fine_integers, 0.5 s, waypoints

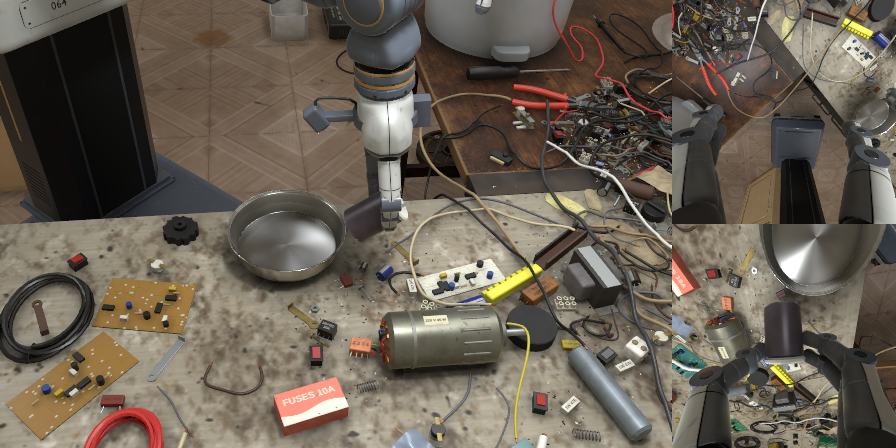R 688 -136 127, 11 3 -99, -63 77 -5, 36, tips 0 -27 145, 12 26 146, -12 27 147. L 664 152 285, 0 0 -100, 0 -100 0, 126, tips 0 75 145, 12 -74 147, -12 -74 147. Camera 970 -624 617, -43 59 -69, 79 61 4
68840,-13593,12692,-10255,28524,-196,3629,0,-2692,14513,1151,2560,14643,-1152,2734,14668,66431,15206,28511,-31413,0,33,12610,0,7515,14544,1151,-7409,14652,-1152,-7409,14652

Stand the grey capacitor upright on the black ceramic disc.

81953,-10745,13550,-7227,23346,2071,2157,0,-551,13762,1152,895,14155,-1151,886,14169,66423,15194,28519,-31412,0,14,12610,0,7515,14544,1151,-7409,14652,-1151,-7409,14652
